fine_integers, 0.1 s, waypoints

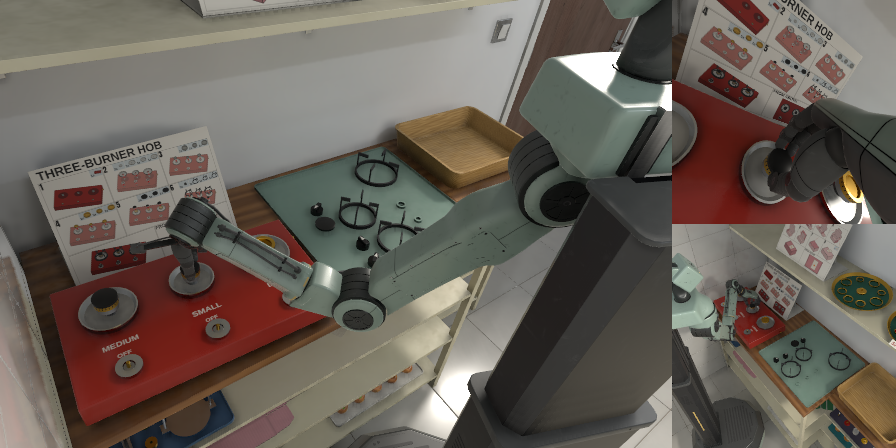R 387 555 126, 0 1 -100, 100 6 0, 36, tips 20 29 148, 31 84 150, 8 84 150, -13 52 67. Base. Camera -385 467 909, 72 -23 -65, -22 -97 9
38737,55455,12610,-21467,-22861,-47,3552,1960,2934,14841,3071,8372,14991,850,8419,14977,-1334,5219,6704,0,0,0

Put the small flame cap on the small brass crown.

38734,55454,12612,-21460,-22863,-34,3763,1956,2825,14841,3084,8471,14991,851,8522,14979,-1333,5227,6707,27,-1,9
